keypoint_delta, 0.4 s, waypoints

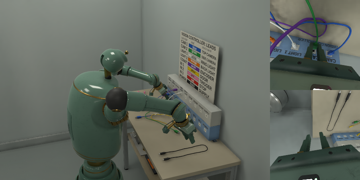R 242 750 1099, 37 91 22, -51 0 86, 31. L 227 911 1894, 54 83 16, -29 1 96, 15. Base. Camera 1766, -1 40 91, 100 3 0

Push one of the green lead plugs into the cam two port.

R500500500501500501500500501 L501499500510497486501498514 B500500500
